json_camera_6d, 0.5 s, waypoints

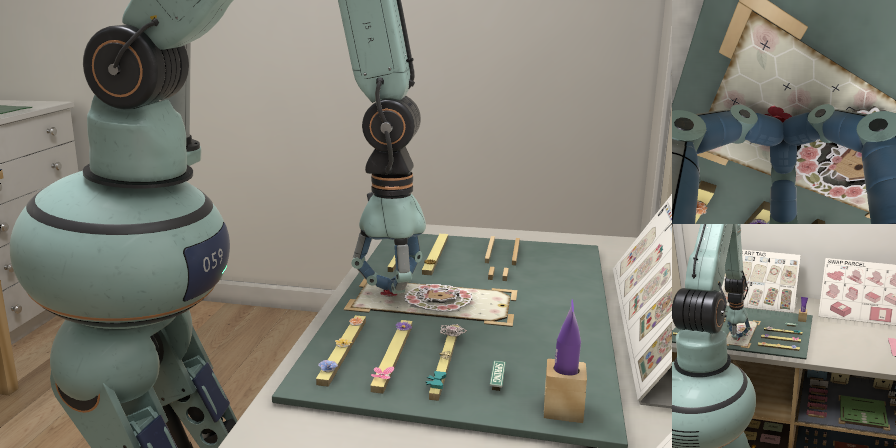R 85 98 1097, 3 95 30, 96 6 -27, 0, tips 0 -9 131, 6 3 132, -6 3 132. Base. Camera 446, -2 -95 -30
{"arm": {"position": [0.085, 0.098, 1.097], "rotation": [0.274, -0.293, 0.916, 0.961, 0.057, -0.269], "gripper": 0.000, "thumb": [0.000, -0.009, 0.131], "index": [0.006, 0.003, 0.132], "middle": [-0.006, 0.003, 0.132]}, "base": [0.000, 0.000, 0.000]}

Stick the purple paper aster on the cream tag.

{"arm": {"position": [0.084, 0.085, 1.072], "rotation": [0.200, -0.297, 0.934, 0.979, 0.033, -0.199], "gripper": 0.034, "thumb": [0.000, -0.025, 0.133], "index": [0.022, 0.013, 0.132], "middle": [-0.022, 0.013, 0.133]}, "base": [0.000, 0.000, 0.000]}
